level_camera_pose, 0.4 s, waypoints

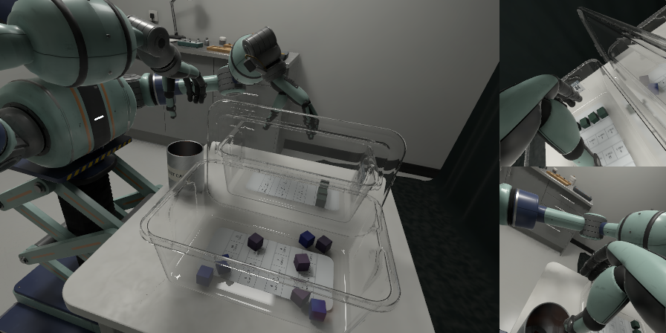R -147 228 673, 3 98 22, 37 -21 90, 70, tips 15 5 124, 21 89 126, 4 89 125, -12 90 122. L 127 267 662, 0 100 0, -96 0 27, 96, tips 15 12 123, 21 -106 124, 4 -106 125, -13 -107 122. Camera 1216, 5 50 86, 100 -9 0
R463557418503598522537479590070t500500500i500500500m500500500r500500500 L532567415500600500404500527096t500500500i500500500m500500500r500500500

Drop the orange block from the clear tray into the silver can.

done
